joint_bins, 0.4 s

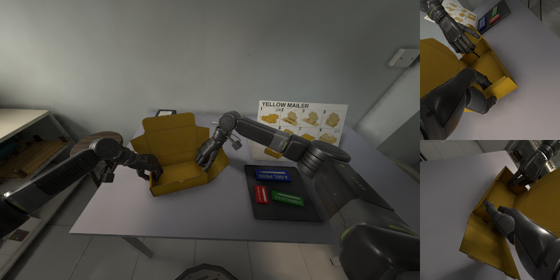R joints 77 37 -73 83 92 -76 -51, 519 -152 59, 3 -22 -98, -3 98 -22, 0, tips 65 95 79, 22 80 105, 5 84 111, -14 78 106, -32 69 91. L joints 71 38 -71 84 98 -65 -52, 511 115 38, 2 0 -100, -3 100 0, 3, tips 17 -36 122, 22 -54 122, 7 -54 121, -11 -44 56, -22 -41 51. Torso joints 219. Base. Head -15 36. Camera 126 -20 563, 72 -21 -66, -25 -97 3

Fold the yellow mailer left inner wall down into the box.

128 128 128 128 128 128 128 0 128 128 128 128 127 127 128 128 128 128 128 128 128 128 128 131 126 125 128 123 125 133 0 128 128 128 128 128 128 128 128 128 128 128 126 128 127 128 128 128 128 128 128 128
